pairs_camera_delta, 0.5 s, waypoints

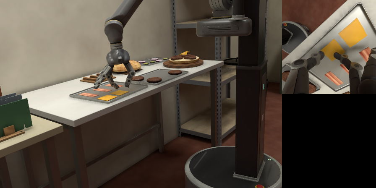R -97 -50 1476, 11 95 28, -98 15 -10, 29, tips 0 -27 176, 30 125 157, 0 25 178, -30 125 157. Base. Camera 1252, -8 -96 -28

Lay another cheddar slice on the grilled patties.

position x=+1 y=+22 z=+6 rotation rx=-0.1 ry=+0.0 rz=+0.2 grip=-1 thumb thumb_x=+0 thumb_y=+0 thumb_z=+0 index index_x=+0 index_y=+0 index_z=+0 middle middle_x=+0 middle_y=-1 middle_z=+0 ring ring_x=+0 ring_y=+0 ring_z=+0 | base forward=+0 left=+0 turn_left=+0.0
